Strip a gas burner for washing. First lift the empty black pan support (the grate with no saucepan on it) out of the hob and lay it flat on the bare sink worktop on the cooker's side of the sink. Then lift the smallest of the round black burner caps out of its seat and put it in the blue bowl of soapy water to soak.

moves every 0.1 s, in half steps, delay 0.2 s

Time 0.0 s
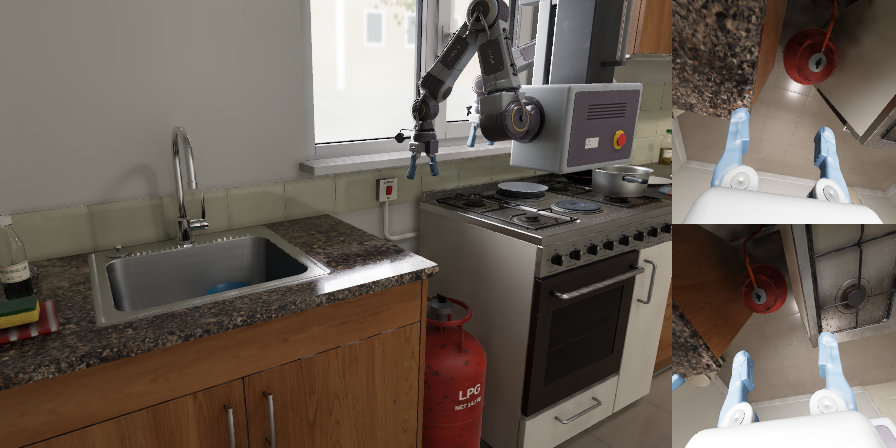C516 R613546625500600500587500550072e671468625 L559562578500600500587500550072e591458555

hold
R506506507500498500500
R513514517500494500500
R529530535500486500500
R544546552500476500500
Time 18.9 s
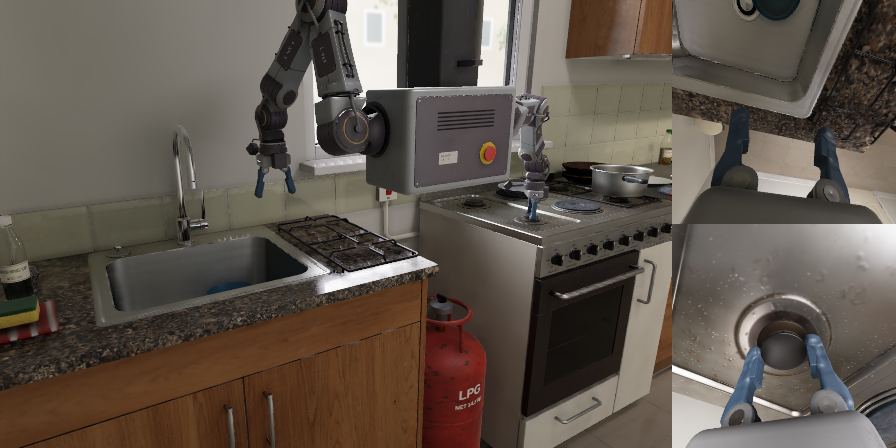C516 R666610640501600500517500598044e639517597 L460562527500600500587500550072e492458505

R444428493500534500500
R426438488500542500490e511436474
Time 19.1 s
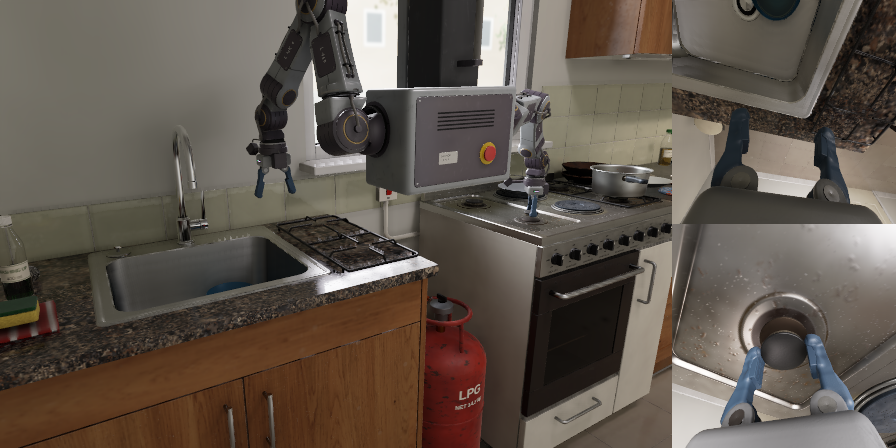C516 R665606640500600500519500598045e640514597 L460562527500600500587500550072e492458505

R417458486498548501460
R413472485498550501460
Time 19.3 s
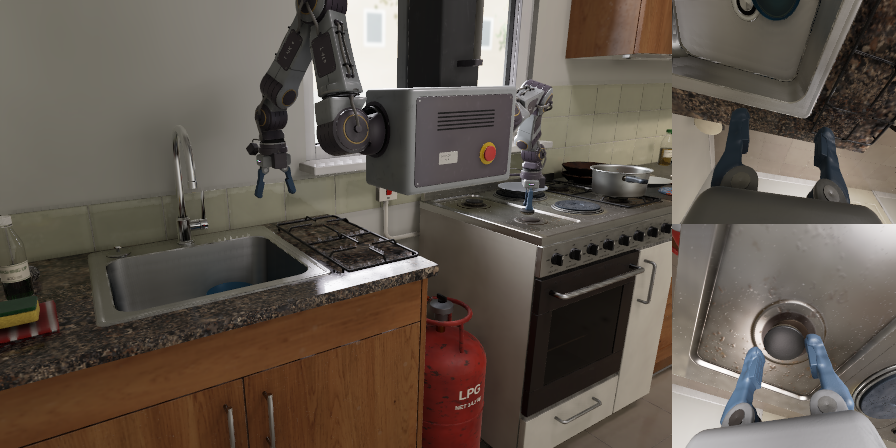C516 R661600640501600501528499596045e640508595 L460562527500600500587500550072e492458505

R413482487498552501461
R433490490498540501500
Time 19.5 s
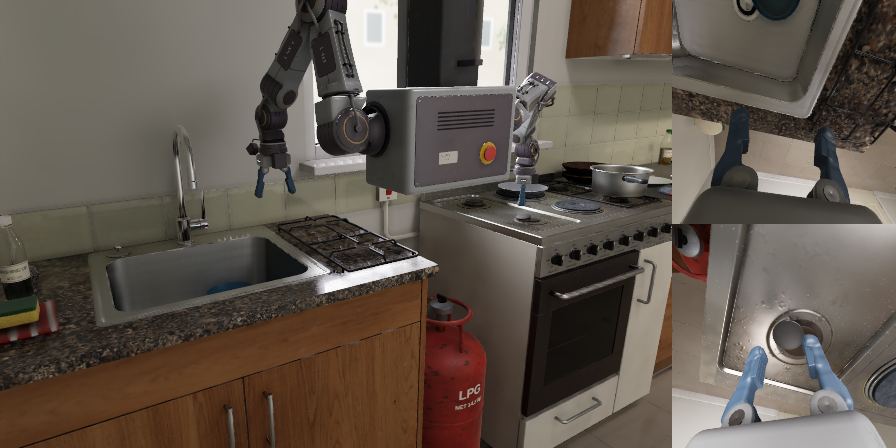C516 R654597639501600501541499591036e641504593 L460562527500600500587500550072e492458505

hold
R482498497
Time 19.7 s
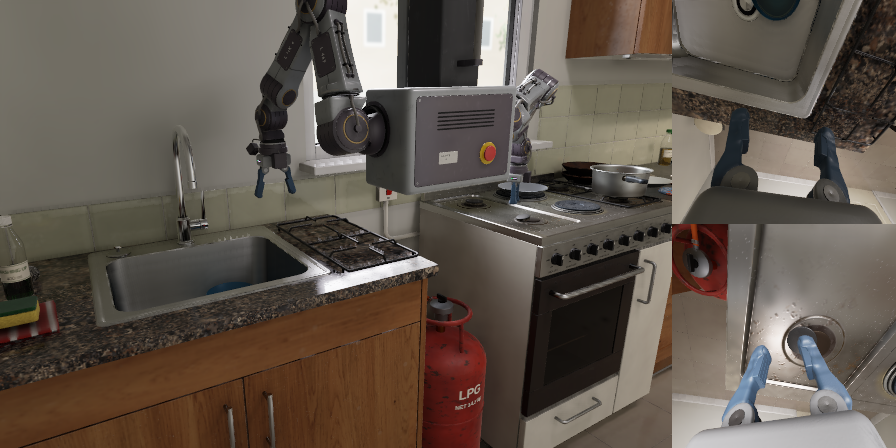C516 R647596638501600501553499585027e642502592 L460562527500600500587500550072e492458505

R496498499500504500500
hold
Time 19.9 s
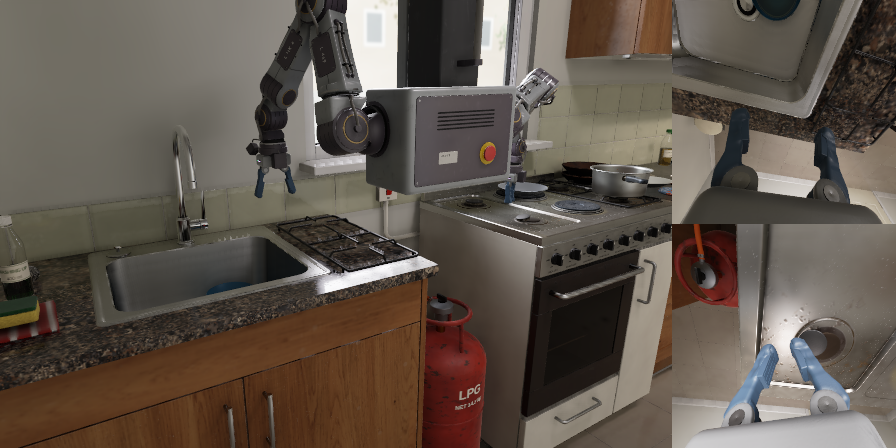C516 R644595637501600500558500581010e642501592 L460562527500600500587500550072e492458505

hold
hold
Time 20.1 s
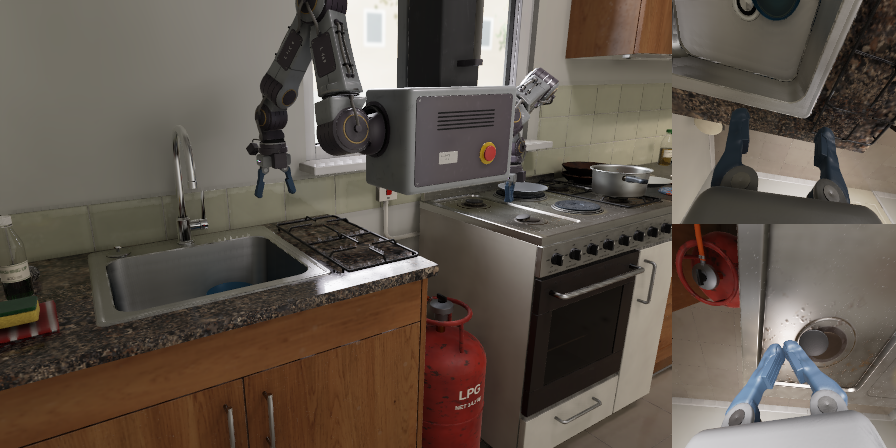C516 R644595637501600500559500581000e641501592 L460562527500600500587500550072e492458505

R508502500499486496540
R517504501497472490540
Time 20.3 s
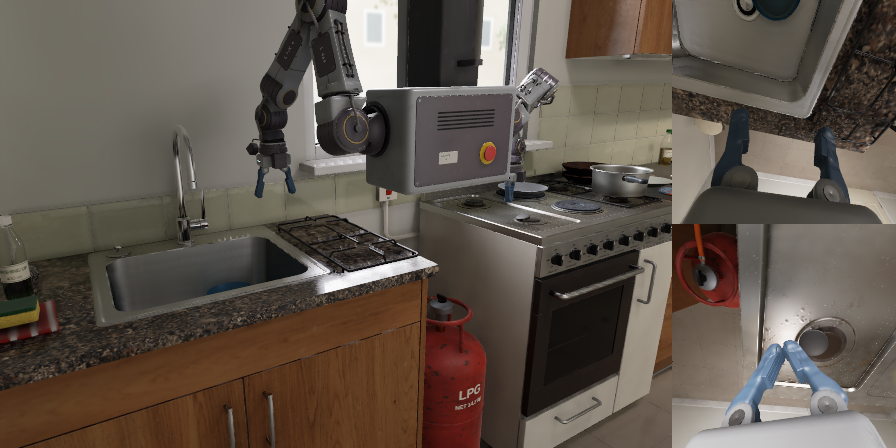C516 R644595637501600500559500581000e642501592 L460562527500600500587500550072e492458505

R523506502496460487540
R523506502496454485540
